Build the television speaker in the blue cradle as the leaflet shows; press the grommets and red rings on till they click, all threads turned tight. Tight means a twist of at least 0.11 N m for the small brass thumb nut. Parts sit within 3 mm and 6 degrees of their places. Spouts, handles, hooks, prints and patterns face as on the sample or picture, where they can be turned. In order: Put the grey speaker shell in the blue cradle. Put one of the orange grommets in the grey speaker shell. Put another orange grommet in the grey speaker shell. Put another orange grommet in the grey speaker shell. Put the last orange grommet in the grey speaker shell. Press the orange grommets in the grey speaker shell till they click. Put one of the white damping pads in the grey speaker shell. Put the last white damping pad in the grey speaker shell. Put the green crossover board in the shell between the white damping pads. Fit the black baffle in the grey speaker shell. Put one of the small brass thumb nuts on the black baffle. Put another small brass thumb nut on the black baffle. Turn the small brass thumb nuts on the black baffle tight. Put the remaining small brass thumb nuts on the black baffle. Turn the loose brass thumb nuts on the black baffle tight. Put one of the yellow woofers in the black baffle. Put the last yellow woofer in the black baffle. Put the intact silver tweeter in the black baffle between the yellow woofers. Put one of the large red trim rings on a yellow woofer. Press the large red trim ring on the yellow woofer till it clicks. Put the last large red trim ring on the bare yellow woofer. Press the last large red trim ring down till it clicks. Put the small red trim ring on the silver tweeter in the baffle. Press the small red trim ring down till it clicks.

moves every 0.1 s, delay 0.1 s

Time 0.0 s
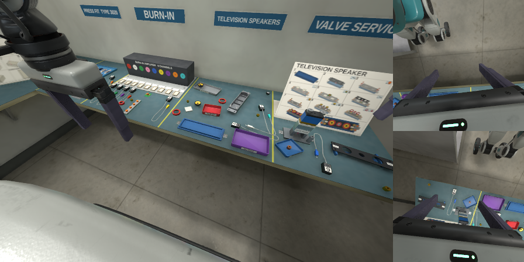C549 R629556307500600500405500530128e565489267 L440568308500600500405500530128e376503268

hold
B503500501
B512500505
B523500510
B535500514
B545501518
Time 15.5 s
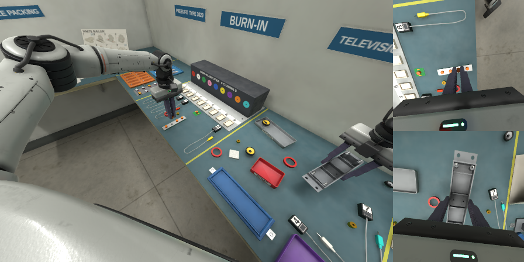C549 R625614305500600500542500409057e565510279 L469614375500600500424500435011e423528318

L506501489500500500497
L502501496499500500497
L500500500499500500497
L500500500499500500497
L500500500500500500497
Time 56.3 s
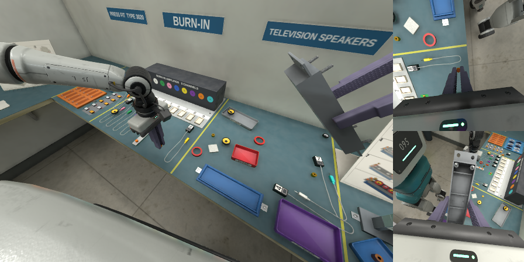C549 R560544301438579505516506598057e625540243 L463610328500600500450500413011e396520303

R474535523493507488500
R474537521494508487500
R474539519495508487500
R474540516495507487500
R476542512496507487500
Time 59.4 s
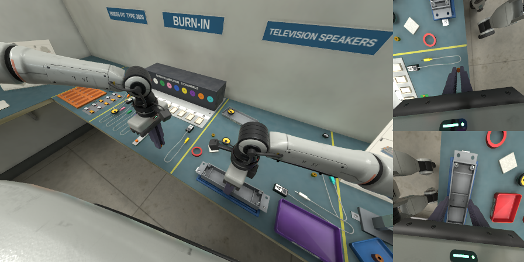C549 R531627296500600500551500586057e601560267 L463610328500600500450500413011e396520303

R500507500500500500515 L500500500500500500497
R500504500 L500500500500500500497
L500500500500500500497
R500500499500500500500 L500500500500500500497
L500500500500500500497
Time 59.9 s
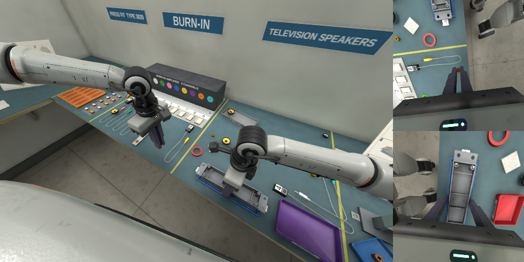C549 R531629296500600500552500586072e601561267 L463610328500600500450500413011e396520303

R500500500 L500500500500500500497
R500499500 L500500500500500500497
R500494500 L500500500500500500497
R500486500 L502500499500500500497
R501472500 L512500495500500500497
R507462501500500500460 L524500491500499500497
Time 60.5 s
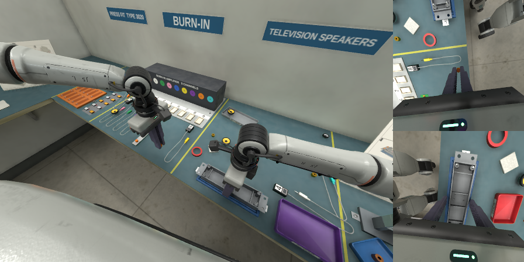C549 R531626296500600500551500586072e601560267 L463610328500600500450500413011e396520303

R525468502500500500460 L536500486500498500497
R542480502500500500460 L544499483500498500497
R551491502 L547500481500498500497e544491517
R554498503500500500460e532491468 L545500483500498500497e544491514
R555500503499500499460 L536500486500499499497
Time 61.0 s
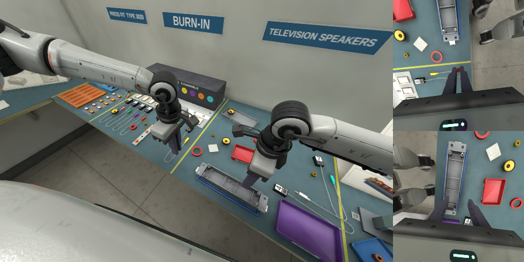C549 R547612297500600501551500586049e612552259 L483609320500600500453500412011e413516312

R555499503500500499468 L525500490500499499500
R554499503 L511500495
R554500503 L503500499
R554500503
R555499503
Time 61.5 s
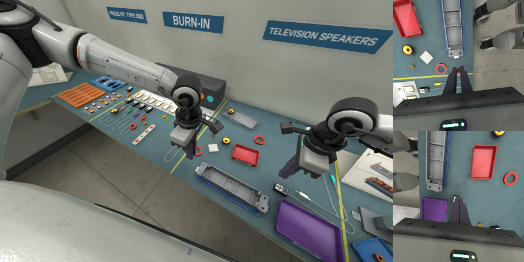C549 R577612299500600500551500586000e626548241 L495609316500600500454500411011e425515315

R555499503
R551499503
R541500502
R530500502
R515500501
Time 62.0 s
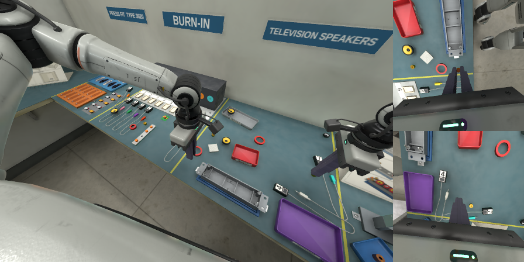C549 R605611301499600500551500586000e630546229 L495609316500600500454500411011e424515315

R504500500
hold
hold
B499500498
B493500487
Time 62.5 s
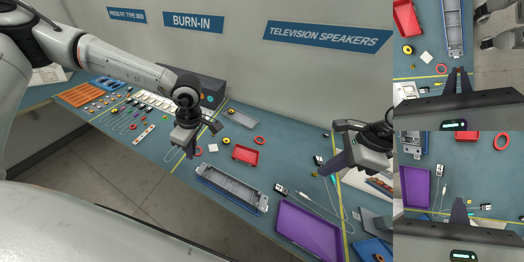C549 R609611301500600500551500586000e631546228 L495609316500600500454500411011e424515315

B485500472
R501499498 L501499498 B480501463
B482501466
B490500481
R499500502 L499501502
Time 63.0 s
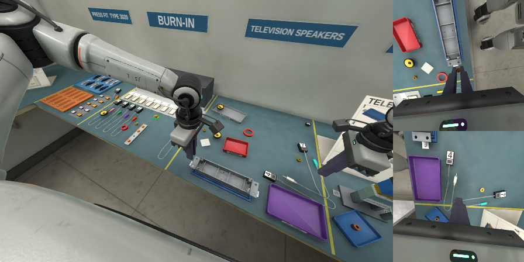C548 R609611301500600501551499586000e631546229 L495609316500600501454500411011e425515316

R499501502
hold
hold
hold
hold
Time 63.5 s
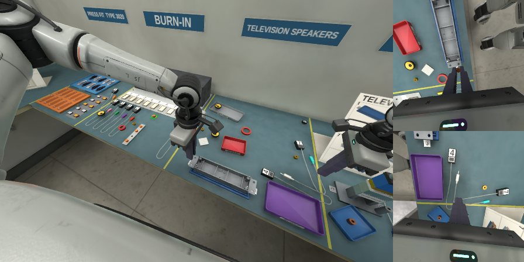C549 R609611301500600501551499586000e631546228 L495609316500600500454500411011e424515316

L500509500
L500520500
L499527501500500500497
L499529501500500500497
L500524500500500500497
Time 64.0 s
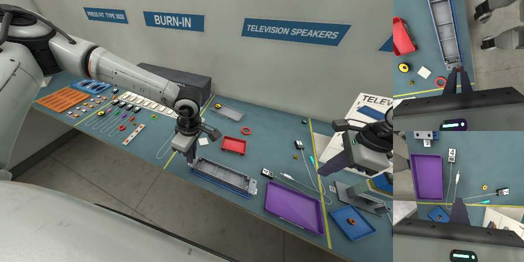C549 R609611301500600500551500586000e631546228 L494618316500600500454500411011e426518317

L500517500500500500497
L500510500
L500507500500500499511
hold
L500501500500500500500
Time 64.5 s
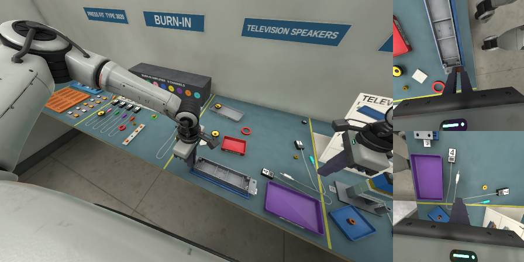C549 R609611301500600500551500586000e631546228 L494625316500600500454500411012e428523318

hold
L500499500
L500494500
L499487501500500500504
L496475503e492485495
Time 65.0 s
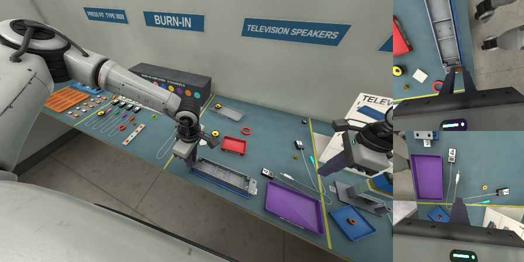C549 R609611301500600500551500586000e631546228 L494624316500600500454500411026e427523318

L490466508e484481492
L477475519e473489490
L465491530
L458500535
L458502535
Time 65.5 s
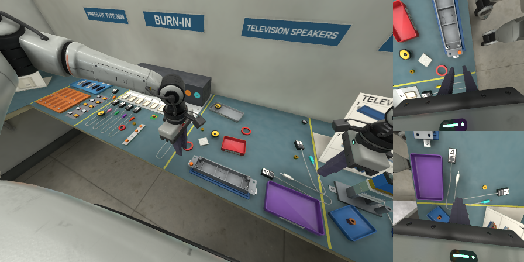C549 R609611301500600500551500586000e631546228 L483613326500600500454500411026e416518314

L458503535
L458503535e477505489
L458502535
L459501535
L458503535
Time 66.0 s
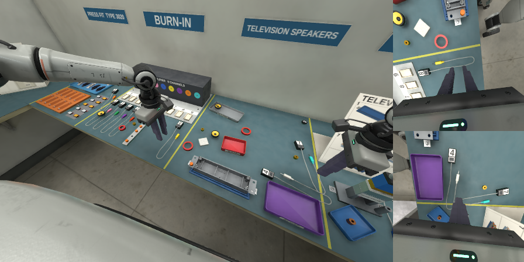C549 R609611301500600501551499586000e631546228 L459614345501600499454500411026e400522307

L458503535
L458502535
L459501535
L459502535e502504502
L460502534e506503505
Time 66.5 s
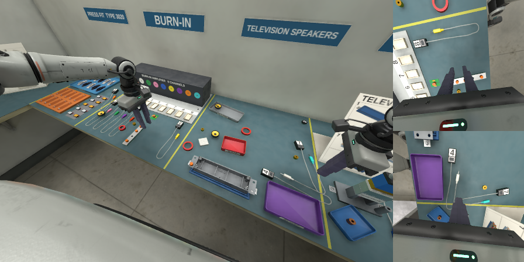C549 R609611301500600501551499586000e631546228 L436615364501600499454500411026e395527305

L468502528
L477501520
L488500510
L496500503
hold
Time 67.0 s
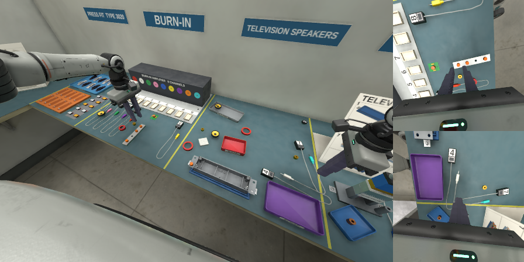C549 R609611301500600501551499586000e631546228 L423616375501600499454500411026e398529307

hold
L500510501
L500521501
L501530500
L500531500
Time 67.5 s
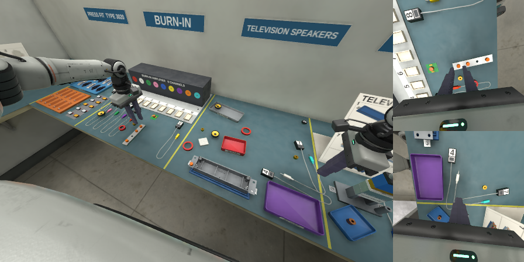C549 R609612301500600500551500586000e631546228 L423622375500600500454500411026e399531308

L500523500
L500512500
L500504500
L500501500
hold
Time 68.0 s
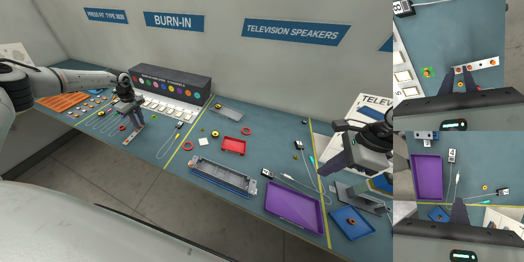C549 R609612301500600500551500586000e631546228 L423631375500600500454500411026e400536309

L500500500500500500482
hold
hold
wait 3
L500493500
L500480500
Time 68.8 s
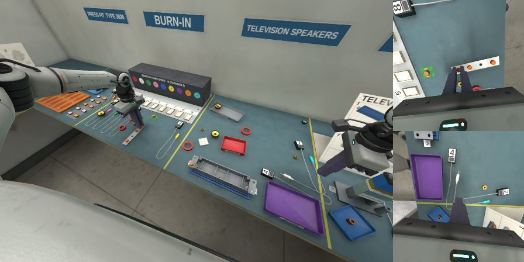C549 R609612301500600500551500586000e631546228 L423631375500600500454500411012e400536309

L504468498500500500497
L510459494500500500497
L521465487500500500497e495479494
L535482479500500500504
L544496474
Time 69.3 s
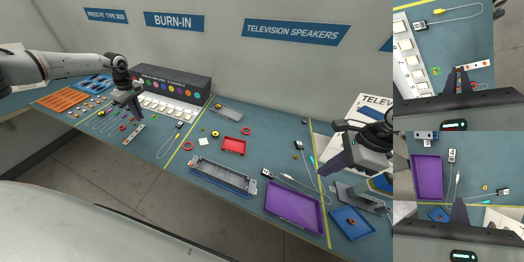C549 R609611301500600500551500586000e631546229 L430614371500600501454501411012e397528306

L546501473
L546500472
L547500472
L547500472e518491509
L546501472
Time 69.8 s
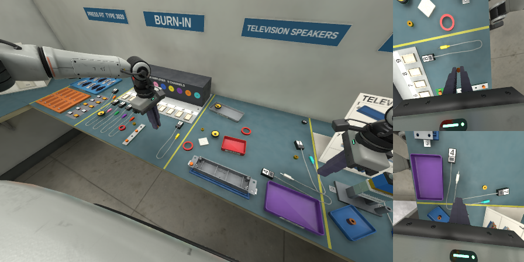C549 R609611301500600500551500586000e631546229 L455613356500600501454501411011e401524308

L546500473
L546500472
L547500472
L547500472
L547500473e535493509
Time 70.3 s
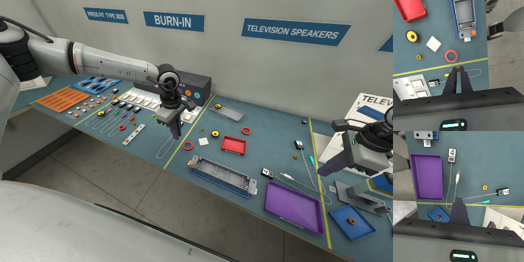C549 R609611301500600500551500586000e631546228 L481614341500600501454500411011e414520314

L546500473
L546500473
L546500472
L546500472
L546500473
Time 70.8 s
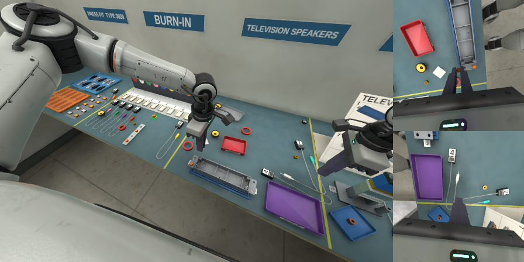C549 R609611301500600500551500586000e631546228 L507613326500600500454500411011e435518318

L546500473e545499497
L546500472
L547499472
L546500473
L546500473
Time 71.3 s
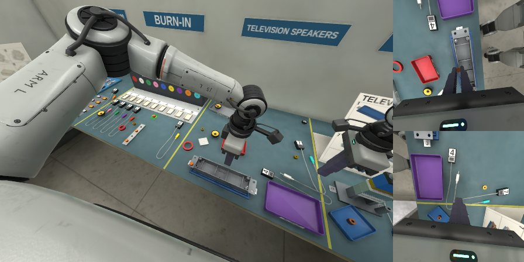C549 R609611301500600500551500586000e631546228 L533613311500600500454500411011e460519316

L546500473
L541500476
L531500481
L520500488
L508500495
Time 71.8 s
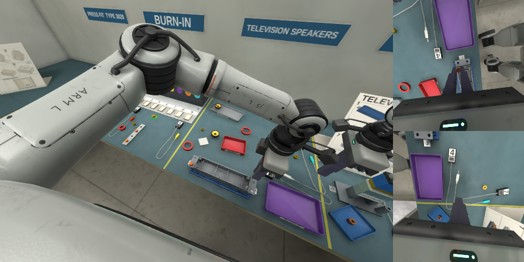C549 R609611301500600500551500586000e631546229 L554613299500600500454500411011e482523308

hold
hold
L500500501
L500506501
L500517502
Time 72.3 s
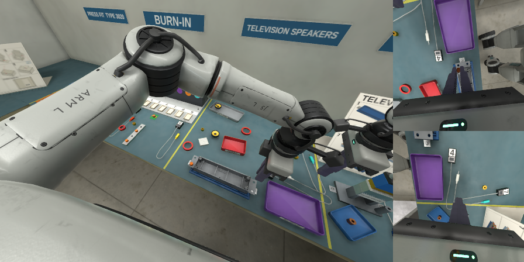C549 R609611301500600500551500586000e631546228 L555614298500600500454500411011e483523307

L500523502
L500522501e504510499
L500517500e503507499
L500512500e503505499
L500507500500500500510
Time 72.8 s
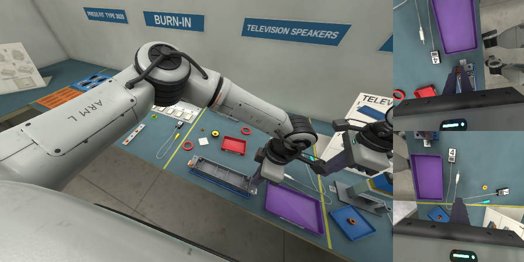C549 R609611301500600501551500586000e631546228 L555624298500600500454500411012e485529307

L500503500
hold
hold
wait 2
L500497500
L500492500
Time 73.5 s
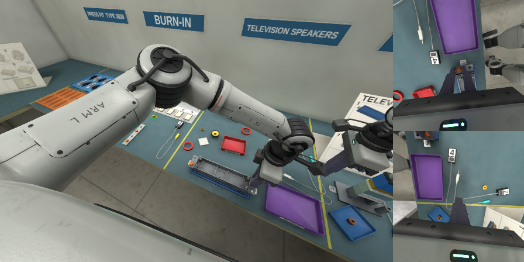C549 R609611301500600500551500586000e631546228 L555625299500600500454500411022e486530307

L498482501500500500504
L494468504
L482469510
L466483517
L455495523
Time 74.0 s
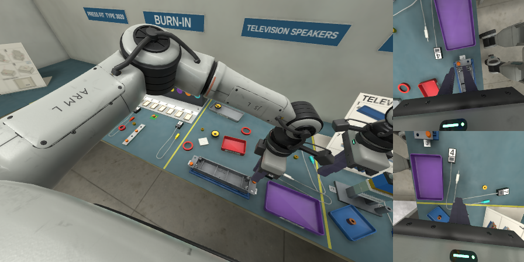C549 R609611301500600501551500586000e631546229 L551614301500600501454501411026e480522309

L452500525
L452501525
L452501525
L452501525e456495507
L452502524e456496504
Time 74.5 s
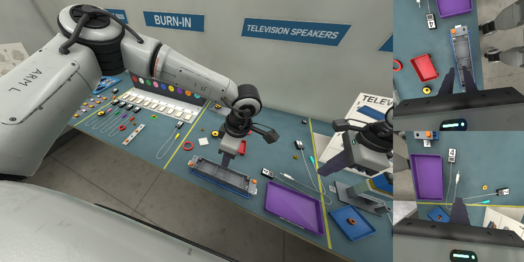C549 R609611301500600501551500586000e631546228 L525613314501600500454501411026e455518317

L452502524e456498501
L452501525e456501499
L452501525e457501496
L452502525
L452501525
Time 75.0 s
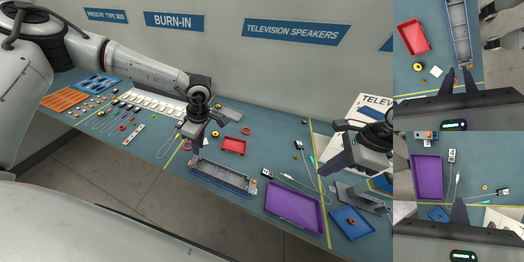C549 R609611301500600501551500586000e631546228 L498614327501600500454500411026e429517317

L452501525
L452501525
L452501525e468502487
L452502525
L453501525
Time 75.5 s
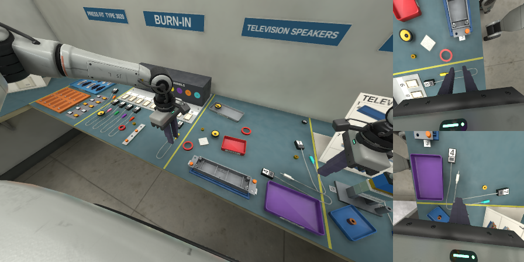C549 R609611301500600501551500586000e631546228 L472614341501600500454500411026e408520311

L453501525e473515487
L452501525
L451502524
L452502524
L453502525
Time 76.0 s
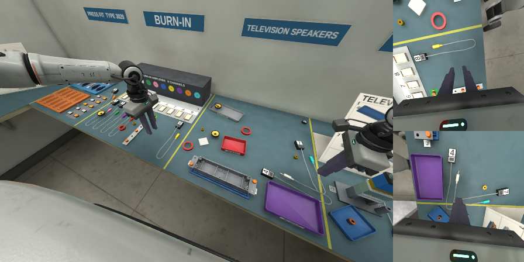C549 R609611301500600501551500586000e631546228 L445615354501600500454500411026e394526303

L453501525
L458501522
L467501517
L480500511
L492500505
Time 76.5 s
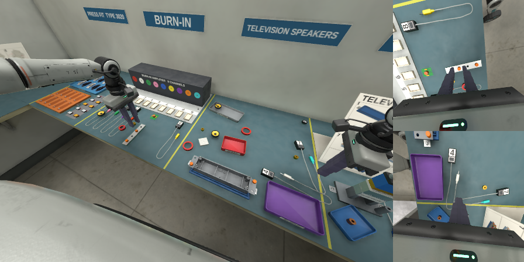C549 R609611301500600500551500586000e631546228 L422616366501600500454500411026e390530301

hold
hold
hold
L500510499
L500522499e504502504
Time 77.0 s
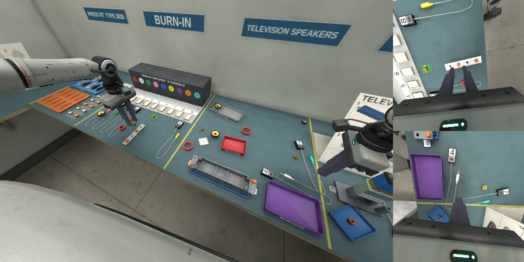C549 R609611301500600500551500586000e631546228 L420616367500600500454500411026e390530301

L500530500e506506506
L500530501
L500523499
L500512500
L500504500
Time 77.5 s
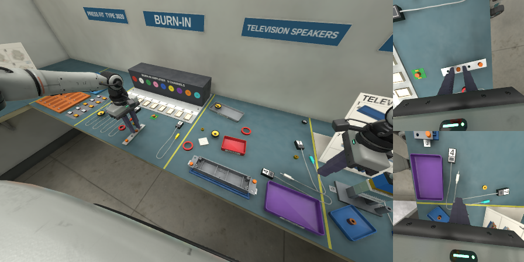C549 R609611301500600500551500586000e631546228 L419629367500600500454500411026e392534303

hold
hold
L500500500500500500483
hold
hold
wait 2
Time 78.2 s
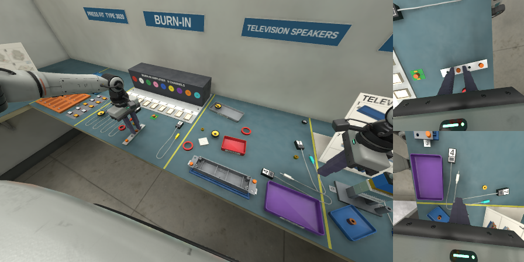C549 R609611301500600500551500586000e631546228 L419631367500600500454500411022e392534303

hold
L500498500
L500487500500500500496
L501473500
L506463496
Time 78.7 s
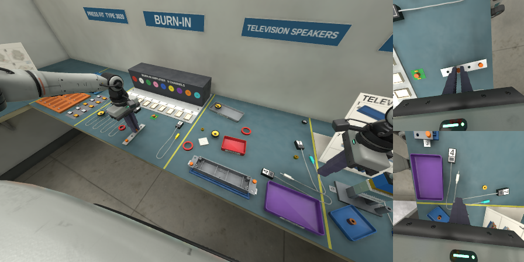C549 R609611301500600500551500586000e631546228 L420628367500600500454500411012e392533302

L514460491
L528473483
L540490476e503490501
L546499473
L547501473
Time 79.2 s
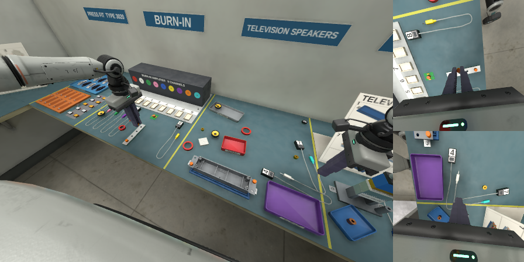C549 R609611301500600500551500586000e631546228 L431613360500600501454500411011e390527300

L547501473
L546500472
L546500472e518493512
L547500473e523492514
L547500473e526493515
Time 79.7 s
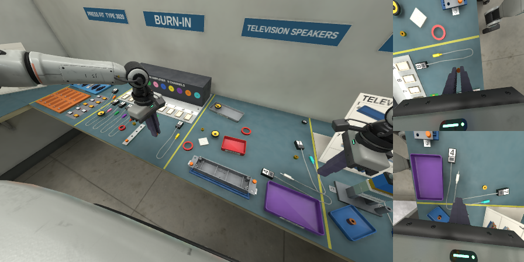C549 R609611301500600500551500586000e631546228 L457614345499600500454500411011e397524306

L546500472e529494515
L546500472e533494515
L546500473
L546500473
L546500473
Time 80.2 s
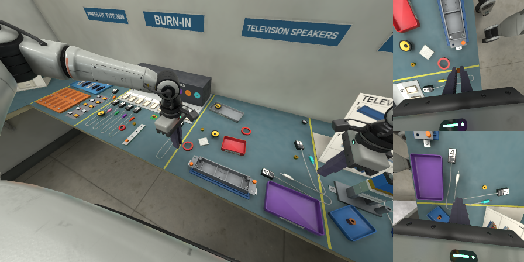C549 R609611301500600500551500586000e631546228 L483613330499600500454500411011e414521314

L546500473
L546500473e545496506
L547500473
L546500472
L546500472
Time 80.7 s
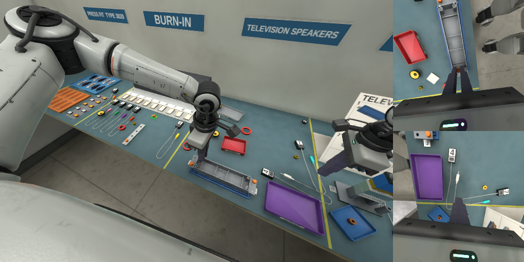C549 R609611301500600500551500586000e631546228 L508613315499600500454500411011e439519319

L546500473
L546500473
L546500473
L546499473e546503485
L544500474e543504483
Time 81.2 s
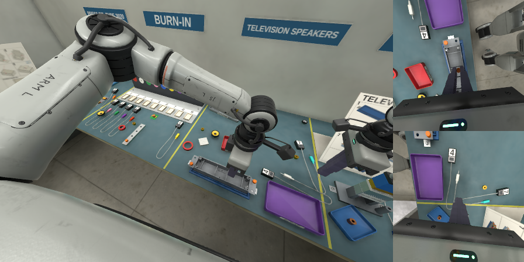C549 R609611301500600500551500586000e631546228 L534613300499600500454500411011e465521315

L536500478e535504484
L526500485
L514500493
L504500498
hold
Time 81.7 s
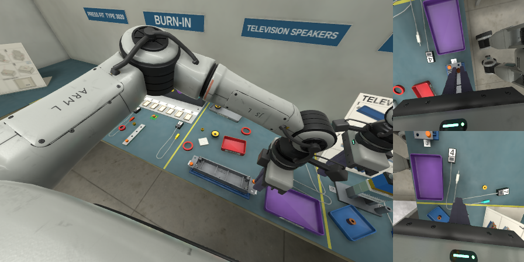C549 R609611301500600500551499586000e631546229 L551614290500600500454500411011e482524308

hold
hold
hold
L500512500
L500523500
L501524500
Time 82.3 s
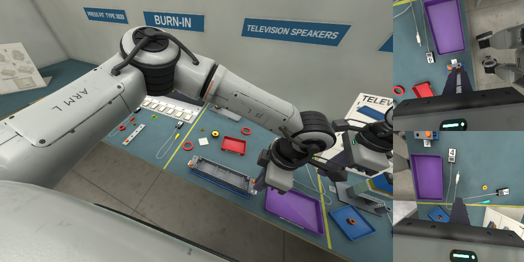C549 R609611301500600500551499586000e631546228 L551615290500600500454500411011e482525308

L501519500
L500515500
L500510500500500500511
hold
L500503500
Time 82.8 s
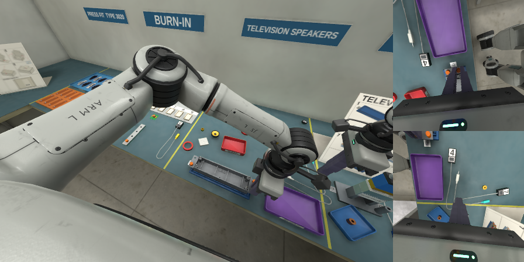C549 R609611301500600501551499586000e631546228 L551625290500600500454500411012e484530308

hold
L500499500
L500494500
L499488500500500500504
L495475502
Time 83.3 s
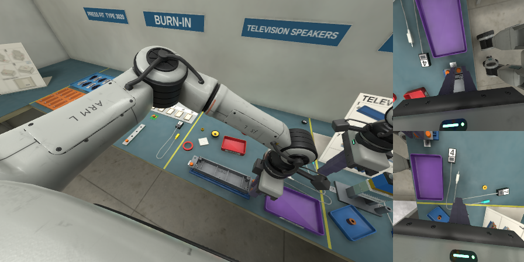C549 R609611301500600500551500586000e631546228 L551625290500600500454500411023e484530308

L489466505
L474474512
L459489518
L451499522
L450501522
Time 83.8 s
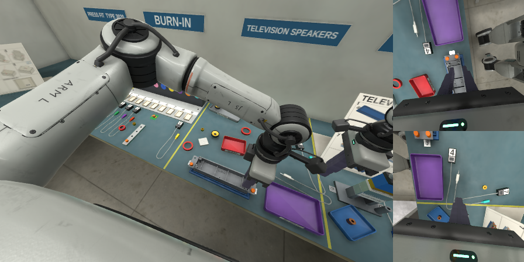C549 R609611301500600501551500586000e631546228 L540613295500600500454500411027e471521313

L451501522e453492510
L451502522
L451502522
L451501522
L450501521
